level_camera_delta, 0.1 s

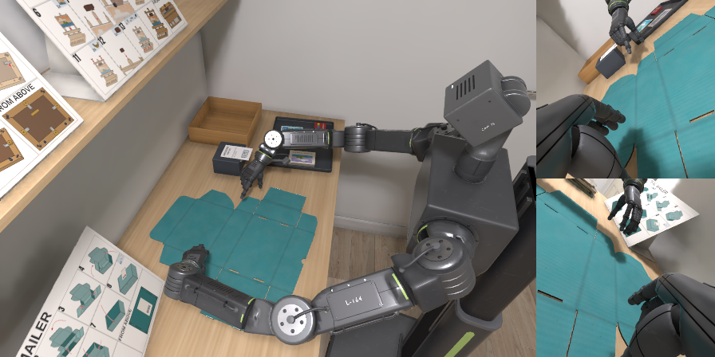R -52 902 888, -13 98 -16, -66 -21 -73, 60, tips 13 -11 103, 13 88 104, 5 37 63, -8 34 55, -18 32 50. L -182 901 570, 2 98 21, -4 21 -98, 81, tips 13 10 103, 18 -89 104, 3 -90 105, -11 -90 102, -24 -88 86. Base. Camera 1763, 1 69 73, 100 -1 0

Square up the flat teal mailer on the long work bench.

R495521496501500500501t500500500i501501500m501500500r500500500l500500500 L500521507500500500500 B500500500
